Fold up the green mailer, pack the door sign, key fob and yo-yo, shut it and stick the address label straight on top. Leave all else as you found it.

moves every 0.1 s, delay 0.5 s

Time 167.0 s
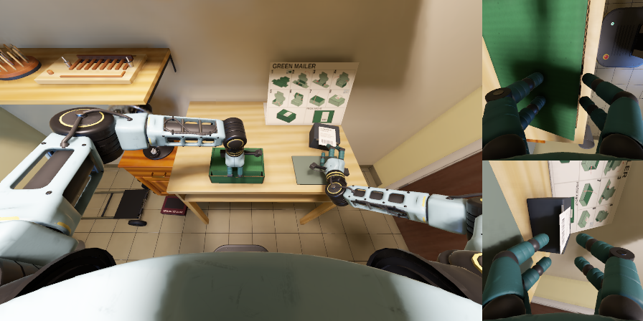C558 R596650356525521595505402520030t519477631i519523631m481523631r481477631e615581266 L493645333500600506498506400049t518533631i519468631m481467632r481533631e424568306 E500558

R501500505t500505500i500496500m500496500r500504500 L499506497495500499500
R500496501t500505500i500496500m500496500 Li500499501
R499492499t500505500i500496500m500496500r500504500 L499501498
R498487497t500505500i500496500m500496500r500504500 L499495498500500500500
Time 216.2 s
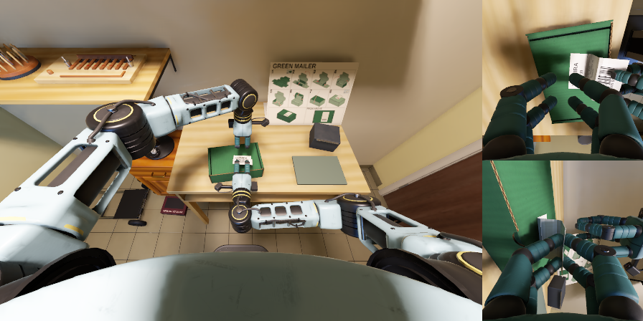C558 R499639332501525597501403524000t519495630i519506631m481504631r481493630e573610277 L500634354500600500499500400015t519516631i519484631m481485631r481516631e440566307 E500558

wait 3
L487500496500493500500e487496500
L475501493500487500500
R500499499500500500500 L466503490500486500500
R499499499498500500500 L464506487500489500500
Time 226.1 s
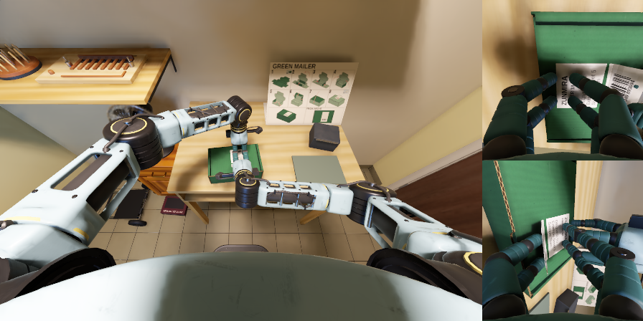C558 R497641338490557581493418557037t519468630i519522631m481521630r481469630e578604283 L496648358500600501511501401015t518516631i519485631m481485631r481515631e442574307 E500558

Li500493501
hold
hold
R500503497
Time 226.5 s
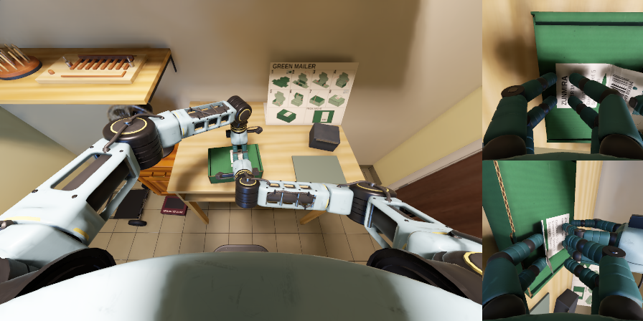C558 R497641338490557581493418557023t519469631i519507626m481506626r481470630e578604283 L496648358500600501511501401015t518516632i519485631m481485631r481515631e442574307 E500558

R500505495 L499505499t500501501
R500506494 L499500499e499496501
R500505495 L499494498i500495502
R500503496 L500492494
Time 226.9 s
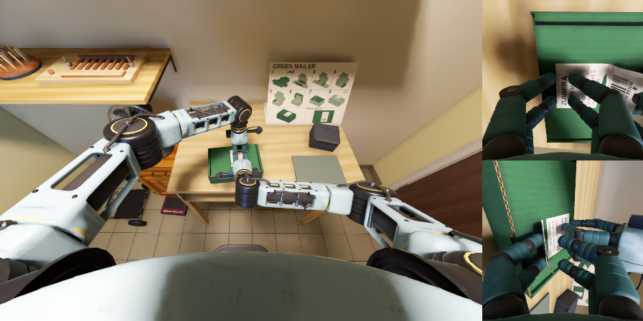C558 R497641338490557581493418557017t519469631i519502625m481501624r481470630e578604283 L496649358500600501511501401015t518515631i519484631m481484631r481515631e443574307 E500558

L500492488i500500501
Ri500494497m500495497 L501494482i500504499m500503499
L501497479i500505499m500505498
L501502483
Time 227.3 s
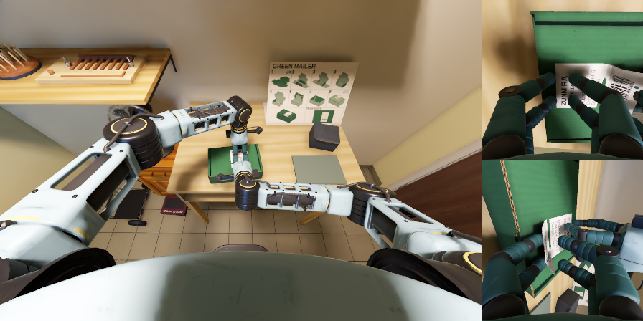C558 R497643336490557581493418557017t519469631i519502624m481500624r481470630e578605282 L496648357500600501511501401017t518516631i519482631m481484631r481515631e442573307 E500558

R500500499 L501506489i500503499m500504499
L501509494
L500509497
L500508498
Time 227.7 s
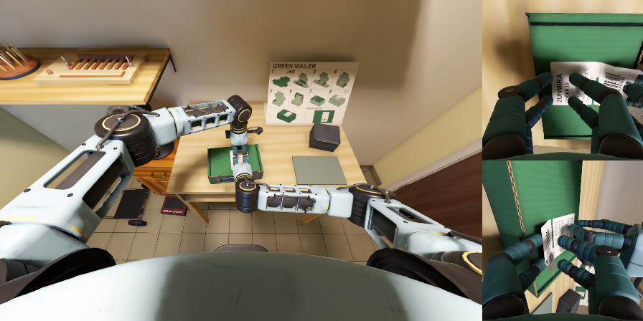C558 R498643335490558581493418557015t519469631i519500624m481499623r481471630e578605281 L496646353500600501511501401019t518516632i519481632m481480633r481515631e438571306 E500558

Ri500499500 L500507498
hold
Lm500499500
R500500499
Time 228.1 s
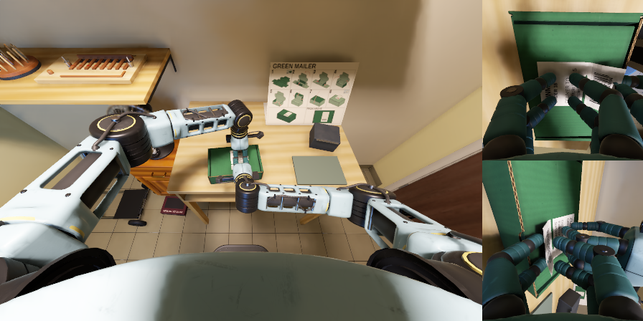C558 R498643335490558581493418557012t519468631i519496622m481496622r481472630e578605281 L497648350500600501511501401016t518516632i519484631m481484631r481515631e437572306 E500558

R500500498
R500500496 Lm500499501
R501500495 Lt500500499
Li500499501
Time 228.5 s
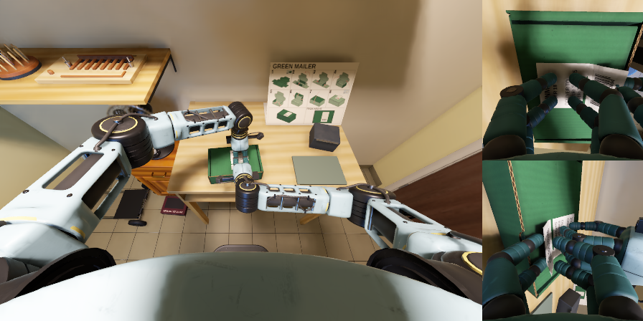C558 R498643335491557581493418557011t519468631i519495622m481496622r481471630e578605282 L497649350500600501511501401015t518516631i519485631m481485631r481515631e437573306 E500558

hold
hold
Lt500500501
R500500498 Lm500498502
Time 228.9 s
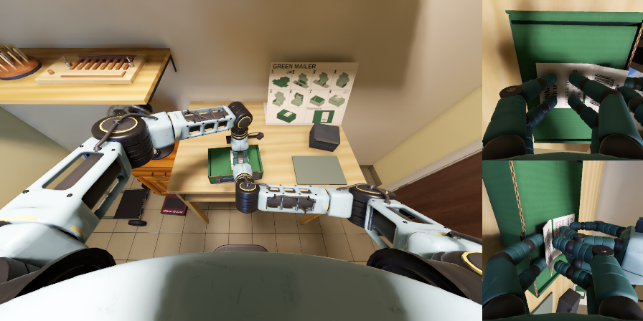C558 R498644335490557581493418557011t519468631i519495622m481496622r481471630e579606281 L497649350500600501511501401015t518516631i519485631m481485630r481515631e437573306 E500558

Li500499502
R501500491
R502500479 Li500498502
R503500473
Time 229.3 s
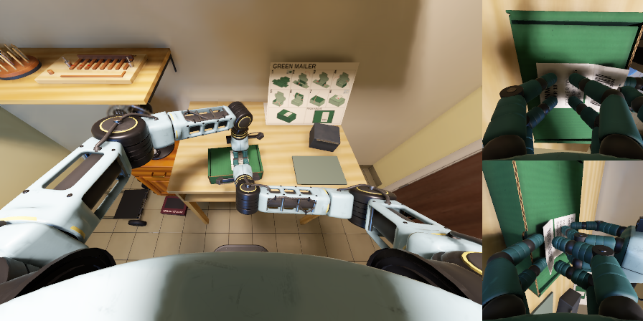C558 R498644334490557581493418557011t519468631i519495622m481496622r481471630e579606281 L497649350500600501511501401015t518516631i519485630m481485630r481516631e438573306 E500558

hold
R501499489 Li500494502m500495503
Lm500494503
R499500500 Lt500500499i500494502m500494502
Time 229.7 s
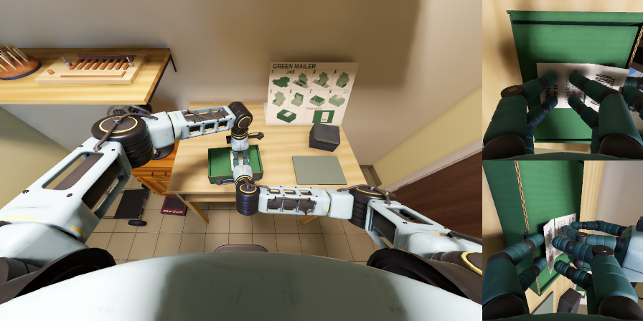C558 R498644332490557582493418557011t519468631i519495622m481496622r481470631e579606280 L497649350500600501511501401012t518516631i519488631m481487630r481516631e438573306 E500558

Li500493502m500493502
R501500498t500501500i500520507m500519507r500497501 Li500492502
R503496486500501500500t500491500i500542510m500542510r500488501e503500499 Lm500492502r500499499
R506493473499501500500i500542508m500543508r500488501e505501495 Li500491502
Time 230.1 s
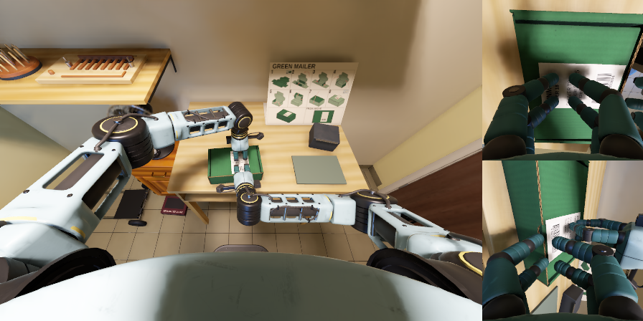C558 R498644327490557581493418557011t519468631i519495622m481496621r481472630e580607279 L497649350500600501511501401012t518516631i519487631m481487631r481516631e437573307 E500558

R511489469499502500500i500532504m500532504 L498504500t500500501m500491503
R517488472498502500500 L498501500i500490503
R527487480497502500500 L498495500m500490503r500501501
R536486487495502499500 L499490499
R545486492493501499500e543478491 L500489490
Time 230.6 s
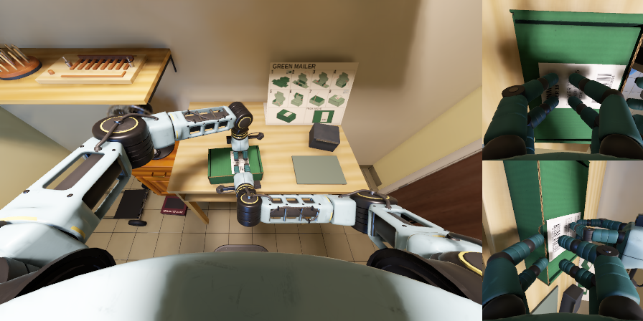C558 R499643325491557581493418557036t519465631i519517630m481517630r481467631e580607278 L497649350500600501511501401013t518515630i519487630m481487630r481515631e438573307 E500558

R552486494492500499500e550470488 L502490479500501500500i500502499m500502499
R554487496492499498500e552463486 L504494466i500506499m500506499
R553490500491499497500 L504497459i500506498m500506498
R550492510491498496500 L504501462499501500500
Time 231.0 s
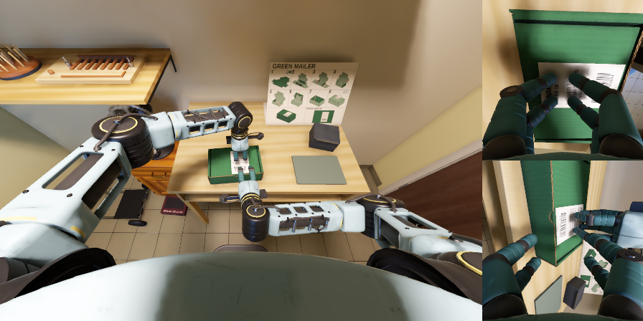C558 R505639316492560580495420559064t519460631i519540631m481540631r481460631e587606274 L497648350500600501511501401019t518516631i519481632m481481632r481515631e437572307 E500558

R549494520491497495500 L502505471
R548494530491495494500 L501509482m500501500
R548494539490494494500 L500511489i500501500m500501500e500503499
R548495546490493493500 L499511494
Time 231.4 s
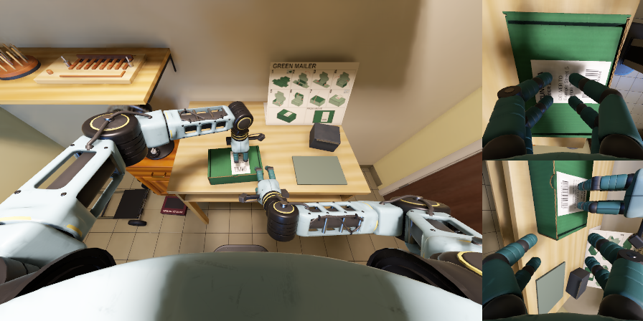C558 R522635314492567574493426566065t519460631i519540631m481540631r481460631e604595269 L498645343500600501510501401019t518515631i519481632m481481632r481516631e432571306 E500558

R545495549490493493500 L499509497
R533496539493495495500 L499506498
R518496524496497497500
R507498510 L499497498
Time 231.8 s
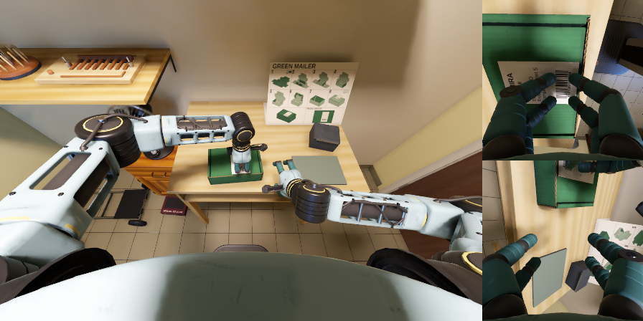C558 R538633321493575566486434574065t519460631i519540631m481540631r481460631e616581265 L499647334500600500509500400016t518515631i519484631m481484631r481516631e430572306 E500558

R502499503 L499490498
L499481499
L499475500
L499478500
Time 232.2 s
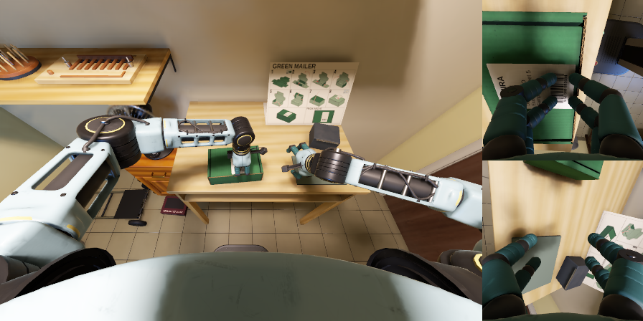C558 R552633335494582558476443579065t519460631i519541631m481541631r481460631e619573264 L499649333500600501510501400015t518516631i519485631m481485631r481516631e430573306 E500558

L498484499
L499491499
hold
hold
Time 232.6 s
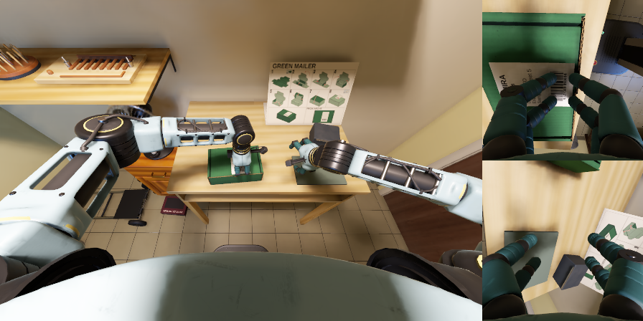C558 R553632337495582557475444579065t519460631i519541631m481541631r481460631e619573264 L499646333500600500509500400015t518516631i519484631m481484631r481516631e429571306 E500558

hold
hold
hold
hold
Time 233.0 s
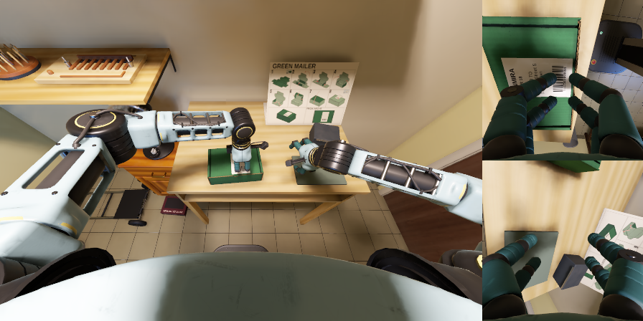C558 R553632337495582557475444579065t519460631i519541631m481541631r481460631e619573264 L499641333500600500509500400015t518516631i519485631m481484631r481516631e429569306 E500558

R498499498 L498500499
L497500499
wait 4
L481491497502503498500t500511500i500489500m500489500r500511500
L464482496504506497500t500523500i500477500m500477500r500523500e457486492
